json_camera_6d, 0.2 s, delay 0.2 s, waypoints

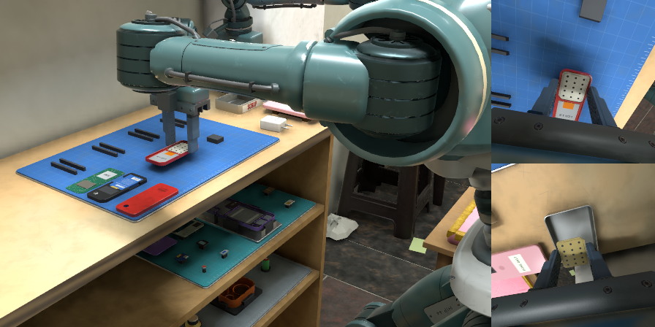R -10 -205 1386, 5 87 48, -79 -26 55, 40. L -125 -41 1101, 0 91 42, 82 24 -52, 46. Base. Camera 458, 1 -91 -41
{"right": {"position": [-0.010, -0.205, 1.386], "rotation": [-0.606, 0.412, -0.680, -0.794, -0.257, 0.551], "gripper": 0.040}, "left": {"position": [-0.125, -0.041, 1.101], "rotation": [0.576, -0.338, 0.744, 0.817, 0.244, -0.522], "gripper": 0.046}, "base": [0.000, 0.000, 0.000]}

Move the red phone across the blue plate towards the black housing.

{"right": {"position": [-0.010, -0.206, 1.386], "rotation": [-0.599, 0.408, -0.689, -0.799, -0.253, 0.545], "gripper": 0.038}, "left": {"position": [-0.129, -0.023, 1.103], "rotation": [0.576, -0.325, 0.750, 0.817, 0.232, -0.527], "gripper": 0.043}, "base": [0.000, 0.000, 0.000]}
